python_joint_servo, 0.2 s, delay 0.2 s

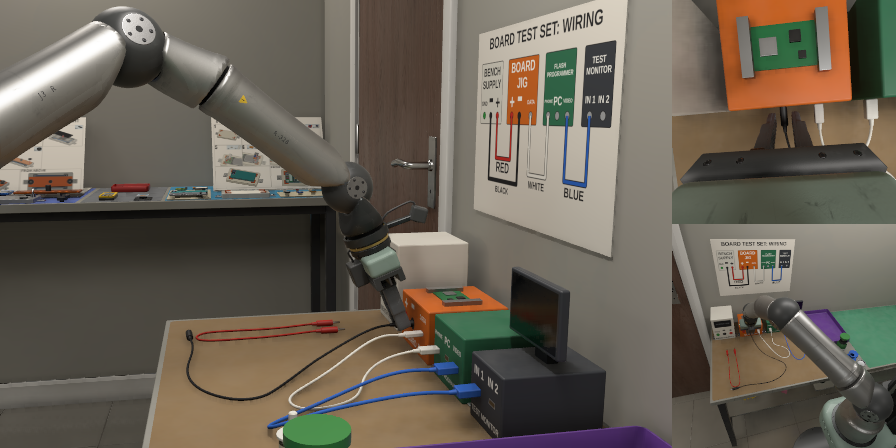R joints 43 55 -30 80 25 31 14, 331 -626 51, 0 -38 -93, -100 1 0, 22. Torso joints 470. Camera -654 -332 365, 97 -19 -16, -19 -98 0
arm.servo_j([0.755, 0.968, -0.531, 1.398, 0.442, 0.546, 0.236])
arm.gripper.move(0.022)
torso.move(0.470)

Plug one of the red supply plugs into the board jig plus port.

arm.servo_j([0.698, 0.900, -0.561, 1.449, 0.422, 0.571, 0.260])
